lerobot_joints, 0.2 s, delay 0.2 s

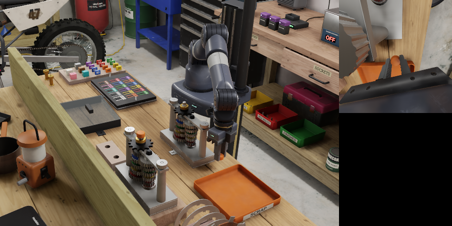R joints -52 64 39 0 77 137, 452 501 66, 0 0 -100, -100 -8 0, 24. Torso joints 514. Base. Camera 1464 1341 959, -59 -65 -49, -75 66 3
{"j1.pos": -51.9, "j2.pos": 63.9, "j3.pos": 39.4, "j4.pos": 0.1, "j5.pos": 76.6, "j6.pos": 137.2, "grip.pos": 22, "t1.pos": 514.4, "forward.pos": 0.0, "left.pos": 0.0, "turn_left.pos": 0.0}

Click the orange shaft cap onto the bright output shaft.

{"j1.pos": -50.9, "j2.pos": 55.8, "j3.pos": 37.3, "j4.pos": 0.6, "j5.pos": 86.1, "j6.pos": 136.1, "grip.pos": 0, "t1.pos": 514.4, "forward.pos": 0.0, "left.pos": 0.0, "turn_left.pos": 0.0}
